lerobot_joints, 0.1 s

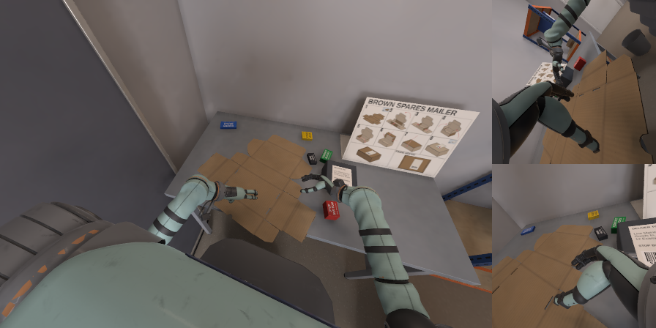R joints 15 17 -18 93 73 -67 60, 456 -60 89, -18 84 -51, 95 2 -31, 61, tips 13 3 104, 18 76 105, 4 76 105. L joints -14 18 -11 125 68 -73 -34, 318 143 73, 29 -14 -95, -43 87 -26, 81, tips 13 10 103, 18 -89 104, 3 -90 105. Torso joints 354. Base. Head 22 52. Camera 77 28 656, 55 23 -80, 37 -93 -1
{"right_j1.pos": 15.4, "right_j2.pos": 17.2, "right_j3.pos": -17.5, "right_j4.pos": 92.6, "right_j5.pos": 73.4, "right_j6.pos": -66.6, "right_j7.pos": 60.3, "right_grip.pos": 75, "right_thumb_x.pos": 12.5, "right_thumb_y.pos": 2.7, "right_thumb_z.pos": 104.4, "right_index_x.pos": 17.7, "right_index_y.pos": 75.7, "right_index_z.pos": 105.1, "right_middle_x.pos": 3.5, "right_middle_y.pos": 76.1, "right_middle_z.pos": 105.3, "left_j1.pos": -13.9, "left_j2.pos": 18.3, "left_j3.pos": -11.3, "left_j4.pos": 124.7, "left_j5.pos": 67.6, "left_j6.pos": -72.9, "left_j7.pos": -33.6, "left_grip.pos": 100, "left_thumb_x.pos": 12.8, "left_thumb_y.pos": 10.3, "left_thumb_z.pos": 103.3, "left_index_x.pos": 17.8, "left_index_y.pos": -89.1, "left_index_z.pos": 104.2, "left_middle_x.pos": 3.4, "left_middle_y.pos": -89.6, "left_middle_z.pos": 105.2, "t1.pos": 354.2, "forward.pos": 0.0, "left.pos": 0.0, "turn_left.pos": 0.0, "pan.pos": 21.6, "tilt.pos": 51.7}

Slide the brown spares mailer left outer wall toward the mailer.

{"right_j1.pos": 15.9, "right_j2.pos": 17.6, "right_j3.pos": -20.9, "right_j4.pos": 97.2, "right_j5.pos": 59.1, "right_j6.pos": -67.5, "right_j7.pos": 59.6, "right_grip.pos": 75, "right_thumb_x.pos": 12.5, "right_thumb_y.pos": 2.3, "right_thumb_z.pos": 104.5, "right_index_x.pos": 17.7, "right_index_y.pos": 75.7, "right_index_z.pos": 105.1, "right_middle_x.pos": 3.5, "right_middle_y.pos": 76.2, "right_middle_z.pos": 105.3, "left_j1.pos": -7.3, "left_j2.pos": 19.5, "left_j3.pos": -7.4, "left_j4.pos": 117.5, "left_j5.pos": 71.4, "left_j6.pos": -72.0, "left_j7.pos": -33.9, "left_grip.pos": 100, "left_thumb_x.pos": 12.7, "left_thumb_y.pos": 10.3, "left_thumb_z.pos": 103.3, "left_index_x.pos": 17.8, "left_index_y.pos": -89.0, "left_index_z.pos": 104.3, "left_middle_x.pos": 3.4, "left_middle_y.pos": -89.5, "left_middle_z.pos": 105.2, "t1.pos": 354.3, "forward.pos": -0.1, "left.pos": 0.1, "turn_left.pos": 0.0, "pan.pos": 21.7, "tilt.pos": 51.7}
